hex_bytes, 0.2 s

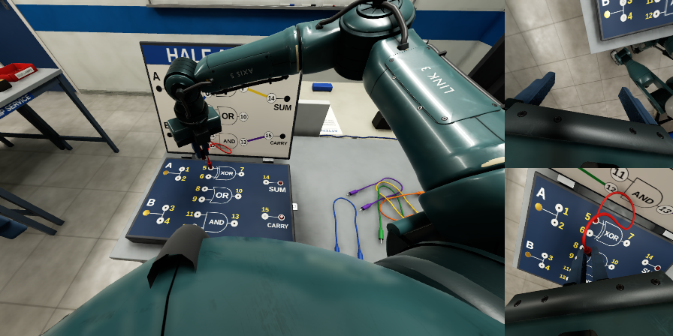R -141 359 360, -8 99 11, 84 1 55, 11. L -402 259 131, 1 100 1, 87 0 -50, 110. Base. Head -17 50. Camera 534, 0 77 64, 100 0 0

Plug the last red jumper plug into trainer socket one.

9986B38C37D7A228EFFFA800800800800800800000800800800800800
